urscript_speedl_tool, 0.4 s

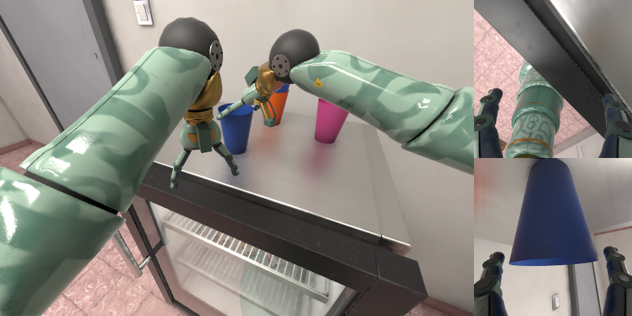R 6 147 401, -42 67 61, -82 0 -57, 83, tips 0 -49 97, 0 49 97. L -50 194 234, 0 100 0, 94 0 34, 83, tips 0 50 96, 0 -49 97. Camera 249, 0 56 83, 100 0 0

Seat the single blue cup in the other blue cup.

speedl(in_tool([-0.009, -0.001, 0.019, 0.00, 0.00, 0.00]), a=5) # right
rq_move(14) # right
set_thumb([0.000, 0.013, 0.000]) # right
set_index([0.000, -0.012, 0.000]) # right
speedl(in_tool([0.000, 0.000, 0.000, 0.00, 0.00, 0.00]), a=5) # left
rq_move(0) # left
set_thumb([0.000, 0.000, 0.000]) # left
set_index([0.000, 0.000, 0.000]) # left
